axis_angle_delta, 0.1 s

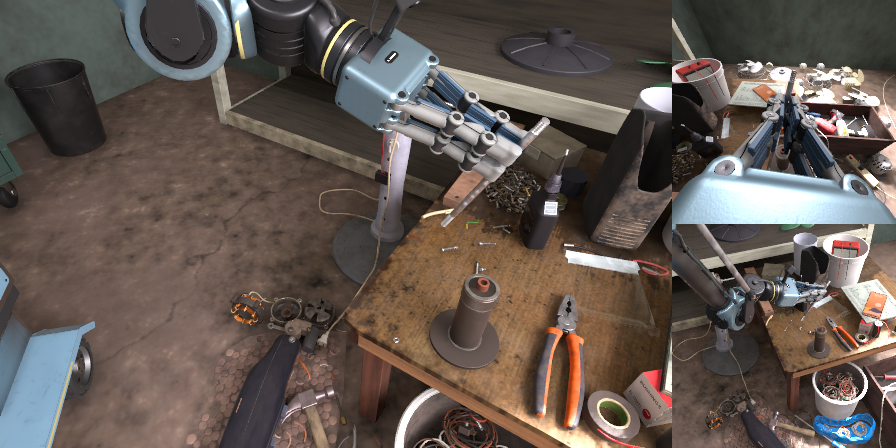R 62 -881 305, -62 -70 -35, -68 70 -21, 7. Camera -251 -660 530, 72 -15 -68, -20 -98 0

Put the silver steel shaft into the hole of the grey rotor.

position: -0.4 1.3 0.1; rotation: -0.82 0.40 -0.40 9.9; gripper: 0.6
